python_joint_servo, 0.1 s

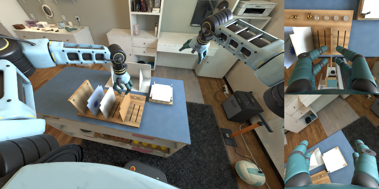R joints 103 12 -92 49 -102 67 -24, 732 -99 1156, 62 4 -79, -33 -89 -30, 112, tips 19 -66 131, 19 66 131, -19 66 131, -19 -66 131. L joints 120 52 -124 106 -75 76 -37, 466 239 1008, 0 0 -100, 9 -100 0, 19, tips 19 18 131, 19 -18 131, -19 -18 131, -19 18 131. Torso joints 723. Base. Head 17 50. Camera 129 23 1425, 62 19 -76, 29 -96 0
right.servo_j([1.803, 0.212, -1.608, 0.850, -1.789, 1.172, -0.425])
right.gripper.move(0.112)
right.move_thumb(0.019, -0.066, 0.131)
right.move_index(0.019, 0.066, 0.131)
right.move_middle(-0.019, 0.066, 0.131)
right.move_ring(-0.019, -0.066, 0.131)
left.servo_j([2.093, 0.904, -2.169, 1.856, -1.314, 1.322, -0.654])
left.gripper.move(0.019)
left.move_thumb(0.019, 0.018, 0.131)
left.move_index(0.019, -0.018, 0.131)
left.move_middle(-0.019, -0.018, 0.131)
left.move_ring(-0.019, 0.018, 0.131)
torso.move(0.723)
base.move(0.000, 0.000, 0.000)
head.move(0.295, 0.866)

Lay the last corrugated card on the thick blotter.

right.servo_j([1.803, 0.211, -1.608, 0.849, -1.789, 1.172, -0.426])
left.servo_j([2.081, 0.903, -2.174, 1.855, -1.324, 1.309, -0.653])
left.gripper.move(0.020)
